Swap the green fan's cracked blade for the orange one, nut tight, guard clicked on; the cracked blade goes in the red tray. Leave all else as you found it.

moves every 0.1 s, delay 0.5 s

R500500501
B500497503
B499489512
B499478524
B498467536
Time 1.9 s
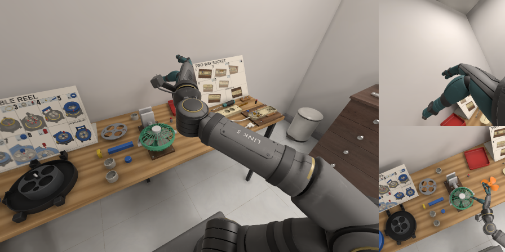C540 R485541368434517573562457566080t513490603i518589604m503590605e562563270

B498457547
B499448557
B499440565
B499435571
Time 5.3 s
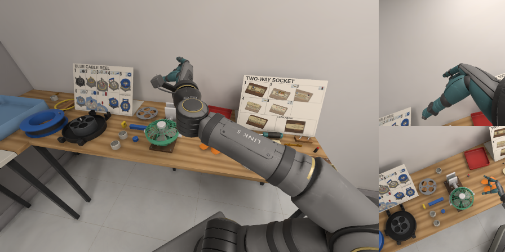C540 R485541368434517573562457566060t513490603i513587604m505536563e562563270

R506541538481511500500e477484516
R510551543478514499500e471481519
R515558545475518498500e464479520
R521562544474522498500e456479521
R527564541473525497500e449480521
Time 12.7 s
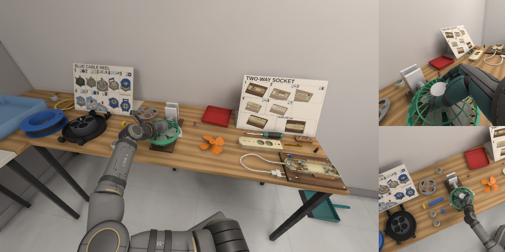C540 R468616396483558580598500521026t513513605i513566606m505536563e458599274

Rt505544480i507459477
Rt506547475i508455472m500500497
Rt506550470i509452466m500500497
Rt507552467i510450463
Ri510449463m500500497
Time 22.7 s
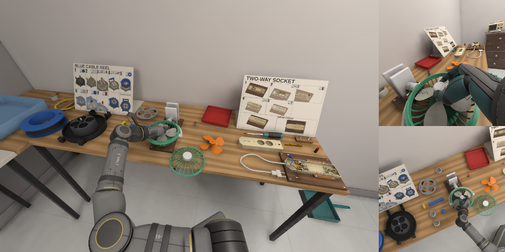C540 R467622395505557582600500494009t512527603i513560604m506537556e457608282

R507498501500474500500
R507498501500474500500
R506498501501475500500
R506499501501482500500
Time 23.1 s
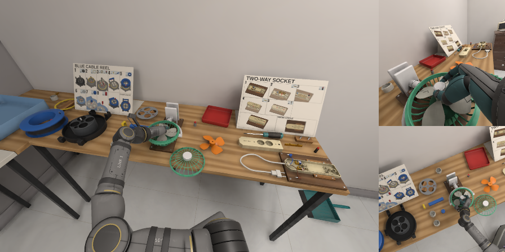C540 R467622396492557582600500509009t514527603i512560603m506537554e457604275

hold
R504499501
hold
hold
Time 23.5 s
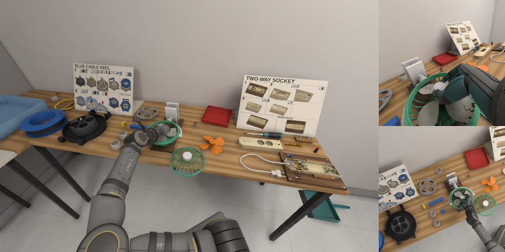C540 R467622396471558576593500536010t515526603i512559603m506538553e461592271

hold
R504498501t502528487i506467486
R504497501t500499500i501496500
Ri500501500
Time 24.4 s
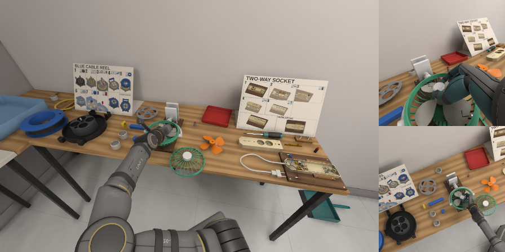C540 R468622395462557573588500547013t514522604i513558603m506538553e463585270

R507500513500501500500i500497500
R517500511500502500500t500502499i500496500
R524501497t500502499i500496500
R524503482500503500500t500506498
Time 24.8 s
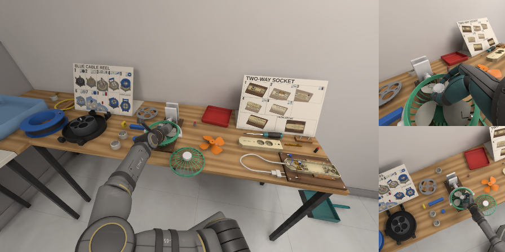C540 R468621395462557573588500547016t514521604i512562603m506538553e463585271

R512502473t498511497
R497501470499502500500t494515496
R483499476499502500500t492517496
R471499488500502500500t491513497
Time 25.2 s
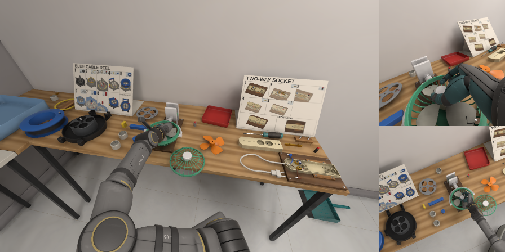C540 R469621399462557573589500546020t516516604i512559603m506538553e464584274

R469500506500502500500t497496502i500502501m500499504
R476502521500502500500t498490504i500503501m500500505
R490502530500501500500t500489504m500500505
R503502534500501500500t500493502i501495501m500500504
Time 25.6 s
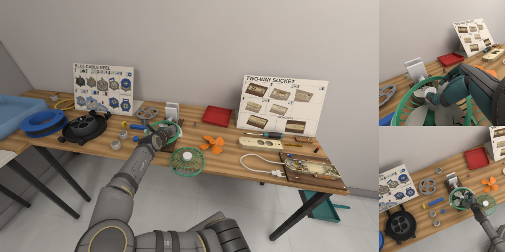C540 R472622391464557574590500544013t518522602i512557603m506538553e464586266

R517501525i502488501m500499503
R529498512500501501500i502489500
R530501495500501501500i501497499
R525502479500502500500i500501499m500500501
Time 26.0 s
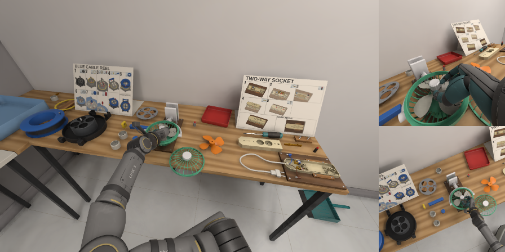C540 R464621392467557575591500540018t513522603i511569605m506537556e460593269

R511502471
R496499470500503500500t497512499
R479498480t498514499
R469497491500502500500t499505500i500501501m500500501e493526490
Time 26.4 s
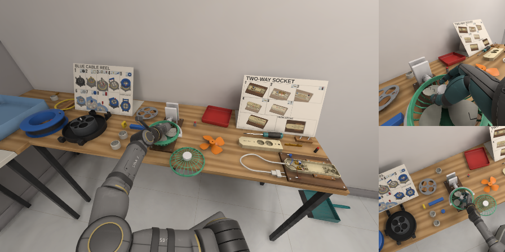C540 R469621399467557575592500540020t513514605i513559605m506536560e461590273

R470500508500502500500t500500501
R478503522499502500500t500498500m500500502
R493503530
R506502532500501500500i502492500
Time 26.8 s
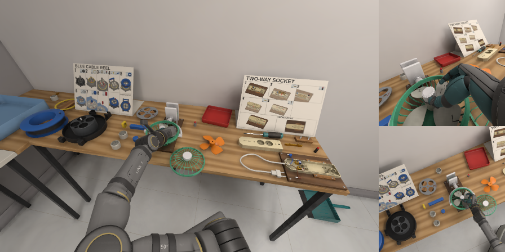C540 R472622391469557576593500538020t513516604i513561605m506536560e461592265

R520500524i502487499
R531497510500501500500i502489499
R531501495500502501500i500497499m499501502
R523503479i500501500
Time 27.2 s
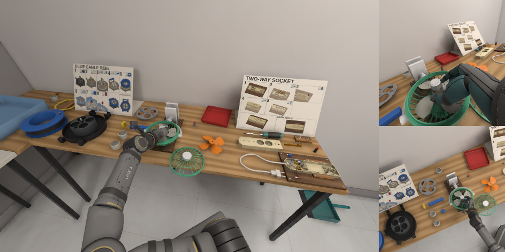C540 R464621392472557577594500535023t513518605i511571605m506536562e458598269

R508502470500503500500i499503501
R494499471t497513500
R478498481500502500500t498514499
R469497493500502500500t499505500
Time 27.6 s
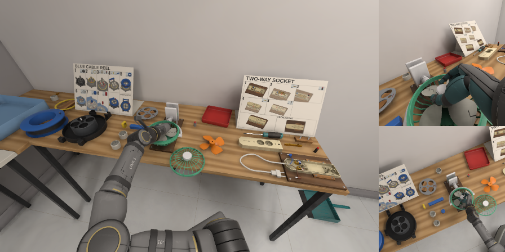C540 R469622399472557577594500534021t513514604i513559605m506536562e459595273

R471499510500502500500t499500500
R480502524t500498500
R496502530500502500500
R508502531i502492499
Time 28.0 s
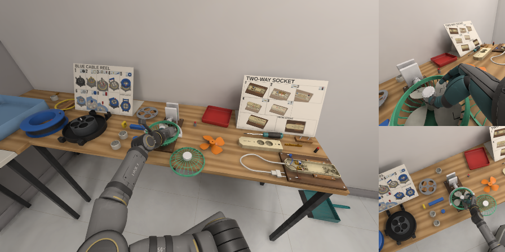C540 R471622391474557578595500532021t513516605i513562606m505537562e459597265

R521501522500501500500i503487499
R531498508500501501500i502490499
R530501493i500497500
R522503477500502500500i499501500m500500502
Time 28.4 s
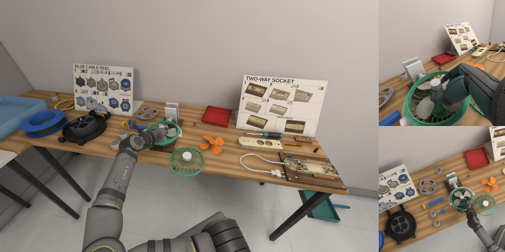C540 R464621393477557579596500528023t512518604i510571606m505537562e457601271

R507502470m500500501
R493499471500503500500t497513499i500502500
R477497483t498514499
R468497495499502500500t499505500
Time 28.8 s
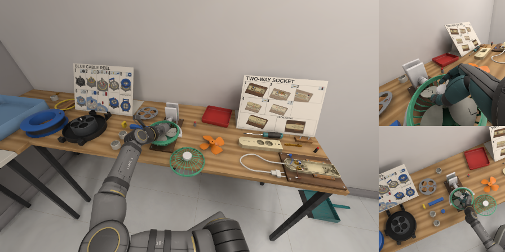C540 R470622398477557579596500527021t513514605i513559605m505537562e458599274

R471500512499502500500t500500501
R481502525500502500500t500498500
R498502531500502500500
R511502531i501493500
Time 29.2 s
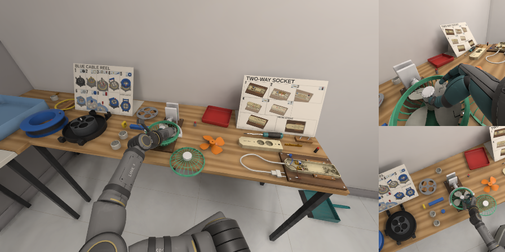C540 R471622390479557580597500525020t513516604i513561605m505537563e458601266

R523500521500501500500i502487500
R531498506i501490500
R529501491500502501500i500497500
R520503476i500501500
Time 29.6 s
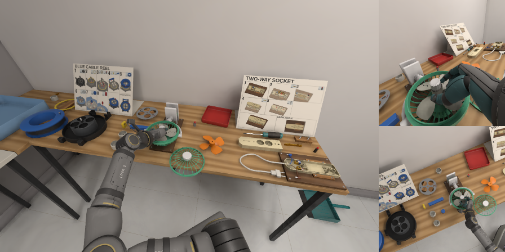C540 R464621393482557580598500522023t512518605i511571605m505537563e457604273

R505502470500502500500
R491499472500502500500t497513499
R476498484500502500500t498514499
R468497497500502500500t500505500
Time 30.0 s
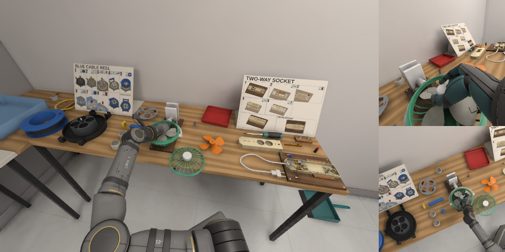C540 R470621398483557580598500521021t513514605i513559605m505536562e457602275

R472500513499502500500t500500501
R483502527499502500500
R500502531500502500500t500498500
R513502530500501500500
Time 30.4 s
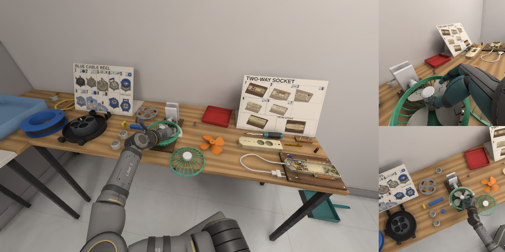C540 R471622390484557581598500519020t512516604i513561605m505537563e458603268

R523500518i502487500e500498514
R528498505500501500500i501490500e501495501
R517500497i500497500e500500495
R498501490500502501500i500501500
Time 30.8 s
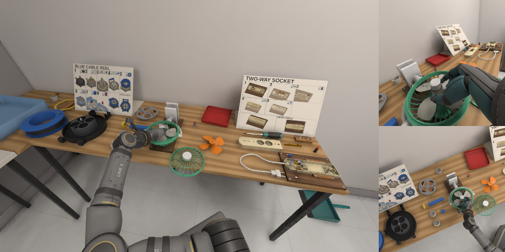C540 R464621393487557581599500516023t512518605i511571605m505537563e456605275

R492501489
R493500493t499505500
R497500497500500500500t500504500
Rt500501500
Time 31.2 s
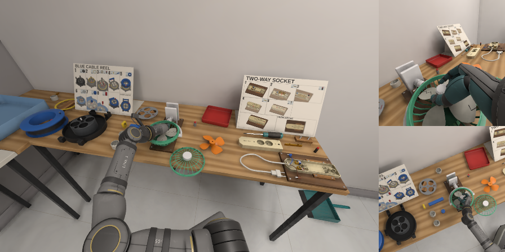C540 R470621398488557581599500515020t512515605i513559605m505536562e457604277

hold
hold
R499500507
R500499512500501500500
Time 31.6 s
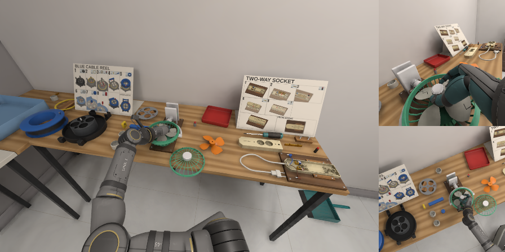C540 R468622395489557581599501513019t513517605i513561605m505537563e457606275

R509498512
R519498505
R521500490500501500500
R515502476
R502502471500502500500t499507499
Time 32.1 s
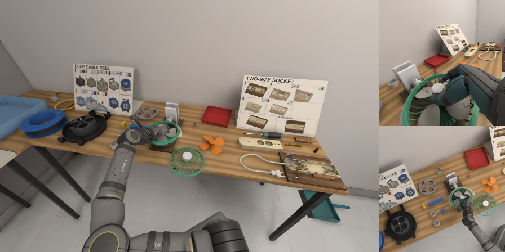C540 R468622396489557581599500513019t513517605i513561605m505537563e457606276

R488499474t497513499
R475498486t498514499
R467497499500501500500t500505500
R473499515t500499500
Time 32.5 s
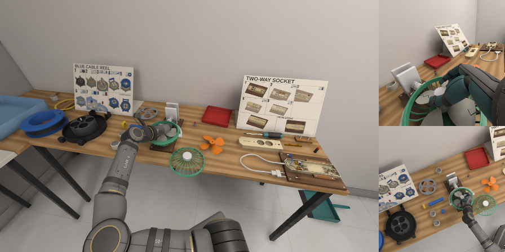C540 R471622396490557581599500513028t515509605i513561605m505537563e457605274

R485502528
R502502532500500500500i500498500
R515502530500500500500i502492500
R525500518i503486500
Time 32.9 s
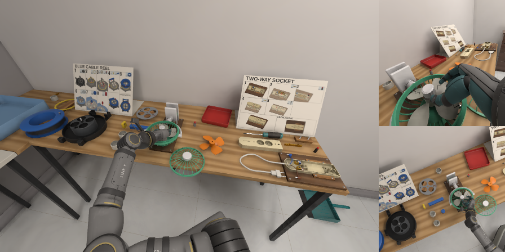C540 R467622389491557582599500511017t512519604i513561605m505537563e457607270

R532498502500500501500i502489499
R528502488i500496499
R517503474500501501500i499501500
R501502470t499506500
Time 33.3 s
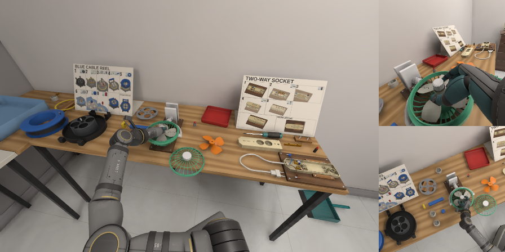C540 R463622396493557582600500509024t512517604i511571605m505537563e456607279

R487499474t497512499
R475498487t498513499i500501500
R468498500500501499500t499505499
R474500517t500501500
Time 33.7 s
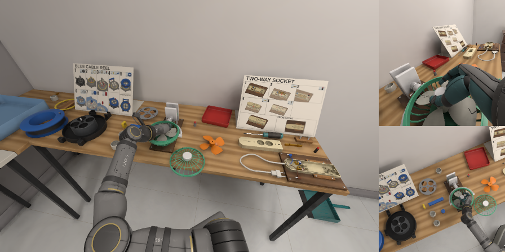C540 R471622396492557582600501509026t515509605i513559605m505536563e457605275

R486502529500502500500t501498500e498507534
R503502531
R516501529t500498500i502491500
R526500516i503486500
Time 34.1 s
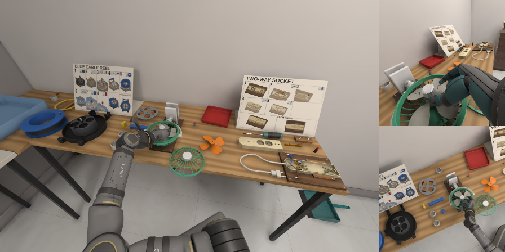C540 R467622389493557582600501508018t512519604i513561605m505537563e457607271

R531497502500500500500i502489499
R528501488i501495500
R516503474i499501500
R500502470500501500500t499506500
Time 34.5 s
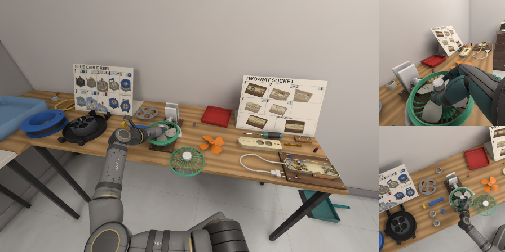C540 R464622396496557582600500505024t513518604i511571605m505537563e456609280

R486499474t497513499i499503500
R474497488500502500500t498514499
R468497501t499505499
R475500517t500499500
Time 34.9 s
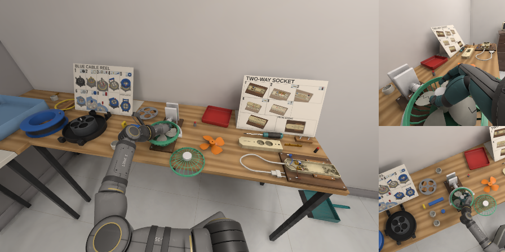C540 R471622396495557582600500506026t515509605i514558605m505536563e457607276

R487503529
R504502531
R517502528500500501500i502491500
R526501516i503486500
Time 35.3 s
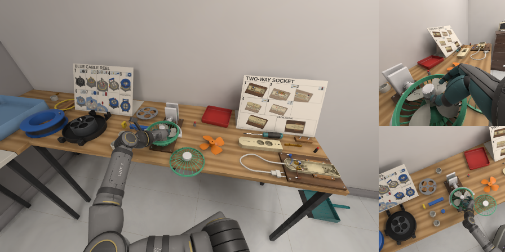C540 R467622389496557582600500504017t513519604i513561605m505537563e457609273

R532498501i502488499
R527501487i501495500
R515503473500501500500i499501500
R499502470t499506500
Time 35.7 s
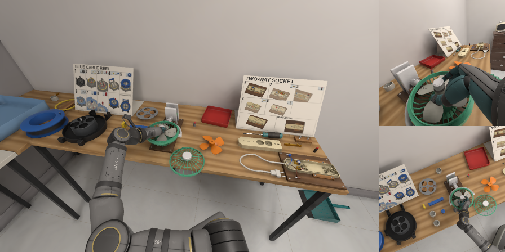C540 R464622396498557582600500502024t513517604i511571605m505537563e456608281

R486499475t496512499i499503500
R474497489t498513499e499508498
R468497503500501500500t499505499
R475500518t501500500
